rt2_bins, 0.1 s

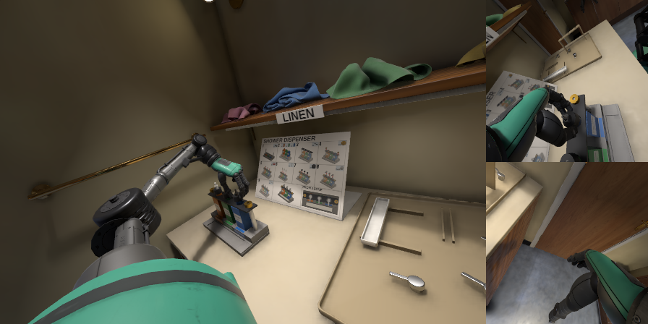R 449 -217 94, 0 0 -100, 100 1 0, 96, tips 15 -12 123, 21 106 124, 4 106 125, -13 107 122, -28 104 102. L 325 664 165, 2 0 -100, -65 76 -1, 27, tips 17 -26 124, 24 -67 126, 6 -67 126, -10 -43 56, -22 -42 51. Base. Head 67 9. Camera 177 86 439, 32 91 -27, 88 -39 -27

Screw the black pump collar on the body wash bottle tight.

0 128 128 128 128 128 128 0 128 128 128 128 128 128 128 128 128 128 128 128 128 128 128 128 128 128 128 129 159 180 128 129 128 127 127 128 128 127 129 128 128 128 128 128 128 128 128 128 128 128
